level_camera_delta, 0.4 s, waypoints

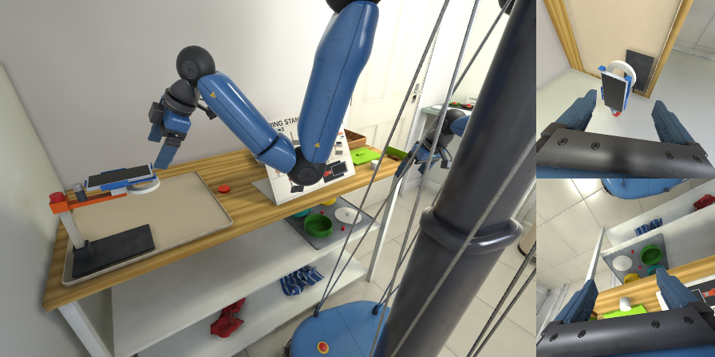R 513 437 798, -11 93 34, -96 0 -29, 94. L -269 237 559, -56 83 7, 40 35 -85, 89. Base. Camera 538, -1 50 87, 100 1 0

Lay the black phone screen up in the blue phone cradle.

done
